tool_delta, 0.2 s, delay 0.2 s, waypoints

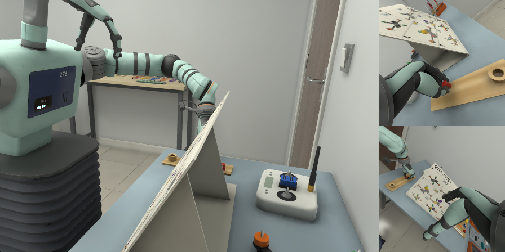R -202 45 643, -8 100 2, 96 8 -27, 81, tips 13 -10 103, 18 89 104, 3 90 105. L 54 352 792, 0 100 0, -8 0 100, 5, tips 12 -30 104, 20 -49 106, 5 -45 105. Base. Camera 402, 1 32 95, 100 -4 0

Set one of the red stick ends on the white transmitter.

R500500500500500500500 L494500415500500479495t502490497i498508497m500502499 B500500500
